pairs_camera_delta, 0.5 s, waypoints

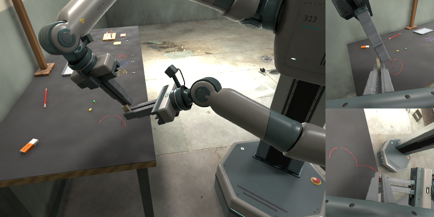R -113 -23 682, 49 53 69, 87 -20 -46, 7. L -105 17 690, -84 23 48, 25 -62 74, 8. Camera 544, -4 -80 -60

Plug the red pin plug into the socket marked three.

R: position x=+1 y=-1 z=+1 rotation rx=+0.1 ry=-0.1 rz=-0.4 grip=+15 | L: position x=+0 y=+0 z=+0 rotation rx=+0.0 ry=+0.1 rz=+0.0 grip=-8
